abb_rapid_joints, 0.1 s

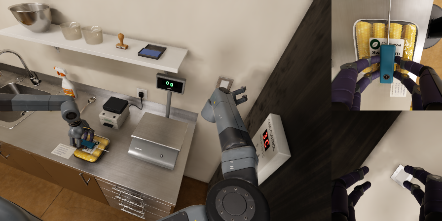R joints -43 126 35 80 -140 33 135, 885 -542 415, 90 -37 -24, 15 77 -61, 89, tips 22 -54 176, 22 54 176, -22 54 176, -22 -54 176. L joints 106 58 -123 104 -86 69 -136, 540 217 74, 0 0 -100, -100 0 0, 33, tips 22 27 175, 22 -25 175, -22 -26 175, -22 26 175. Torso joints 747. Camera 112 -382 938, 70 18 -69, 30 -95 6
T_ROB_R: MoveAbsJ [-43.2,125.7,35.1,79.8,-139.9,33.0,134.6], vmax, fine, tool0;
T_ROB_R: g_MoveTo 89.0;
T_ROB_R: Set_thumb [22.3,-54.3,176.2];
T_ROB_R: Set_index [22.1,53.9,175.8];
T_ROB_R: Set_middle [-22.1,54.4,175.9];
T_ROB_R: Set_ring [-22.1,-53.7,176.0];
T_ROB_L: MoveAbsJ [106.1,57.6,-123.3,104.4,-86.1,69.1,-136.2], vmax, fine, tool0;
T_ROB_L: g_MoveTo 32.6;
T_ROB_L: Set_thumb [22.1,26.7,175.1];
T_ROB_L: Set_index [22.1,-25.1,175.0];
T_ROB_L: Set_middle [-22.1,-25.8,175.0];
T_ROB_L: Set_ring [-22.1,25.8,175.2];
Set_torso [747.4];

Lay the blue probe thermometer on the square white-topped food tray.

T_ROB_R: g_MoveTo 89.4;
T_ROB_R: Set_thumb [22.2,-54.5,176.2];
T_ROB_R: Set_index [22.1,54.3,175.8];
T_ROB_R: Set_middle [-22.1,54.0,175.9];
T_ROB_R: Set_ring [-22.1,-54.1,176.0];
T_ROB_L: MoveAbsJ [105.9,57.5,-123.3,104.3,-86.2,68.7,-136.1], vmax, fine, tool0;
T_ROB_L: g_MoveTo 17.6;
T_ROB_L: Set_thumb [22.1,14.8,171.2];
T_ROB_L: Set_index [22.1,-7.2,168.9];
T_ROB_L: Set_middle [-22.1,-6.8,168.7];
T_ROB_L: Set_ring [-22.1,7.2,169.1];
